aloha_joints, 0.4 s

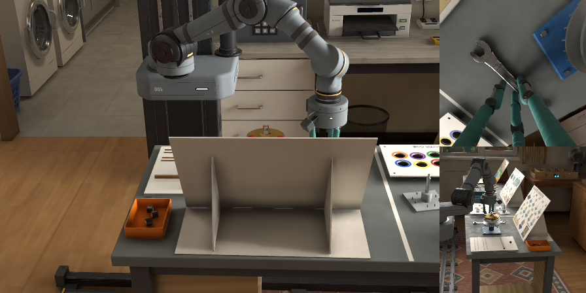R joints -15 -52 54 77 -15 57 -133, 388 457 814, 0 0 -100, 8 -100 0, 31. Torso joints 720. Base. Camera 1819 334 1593, -89 -10 -45, -9 100 -4
[-0.263, -0.908, 0.946, 1.343, -0.266, 0.995, -2.317, 0.24, 0.720, 0.000, 0.000, 0.000]

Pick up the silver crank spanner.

[-0.263, -0.908, 0.938, 1.345, -0.268, 1.001, -2.317, 0.00, 0.720, 0.000, 0.000, 0.000]
